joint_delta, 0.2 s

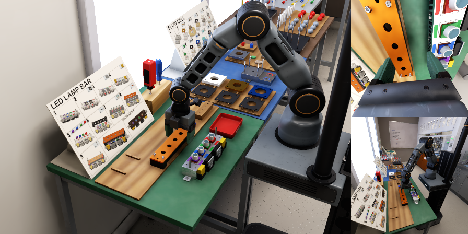R joints -22 31 114 1 34 111, 445 154 92, 0 1 -100, -100 0 0, 75. Torso joints 586. Base. Camera -155 1264 1029, 40 -72 -56, -87 -48 0

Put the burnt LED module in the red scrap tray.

R468446596500464532460 B500500500
